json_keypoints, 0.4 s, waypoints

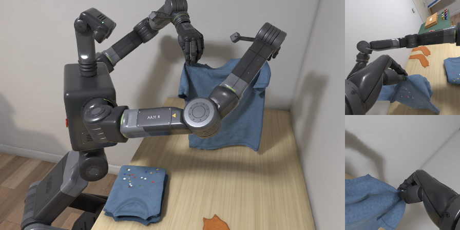R 640 -182 450, 30 36 -88, 56 68 47, 0, tips 14 39 124, 22 51 126, 2 48 125, -12 47 122, -28 49 110. L 376 -117 447, 2 -26 -96, -5 96 -27, 0, tips 12 -42 125, 22 -50 125, 7 -54 127, -13 -47 121, -28 -48 109. Base. Camera 23 -952 791, 28 80 -54, 94 -33 -1
{"right": {"points": [604.0, -226.2, 555.9, 633.9, -189.3, 445.3, 645.1, -175.6, 454.7], "thumb": [14.2, 38.9, 124.3], "index": [22.0, 50.7, 125.8], "middle": [2.1, 48.1, 125.0], "ring": [-12.3, 46.8, 121.6], "little": [-28.0, 48.9, 109.5]}, "left": {"points": [373.8, -85.0, 562.8, 375.2, -107.1, 444.4, 376.3, -126.4, 449.7], "thumb": [11.8, -42.5, 125.3], "index": [21.8, -49.6, 125.5], "middle": [7.1, -53.5, 127.5], "ring": [-12.9, -47.1, 121.2], "little": [-27.8, -48.5, 109.0]}, "base": [0.0, 0.0, 0.000]}

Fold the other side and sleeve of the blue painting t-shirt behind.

{"right": {"points": [593.6, -297.8, 597.5, 626.9, -255.5, 489.8, 637.5, -242.1, 500.2], "thumb": [19.9, 76.4, 104.0], "index": [18.1, 28.1, 114.2], "middle": [5.2, 38.2, 119.0], "little": [-27.9, 48.9, 109.5]}, "left": {"points": [366.0, -150.7, 612.6, 367.8, -173.4, 494.4, 369.0, -192.6, 499.8], "thumb": [20.6, -84.9, 102.8], "index": [18.2, -26.9, 113.1], "middle": [4.9, -39.1, 119.5], "ring": [-12.9, -47.4, 121.6], "little": [-27.7, -49.1, 109.0]}, "base": [-0.3, 0.3, 0.000]}
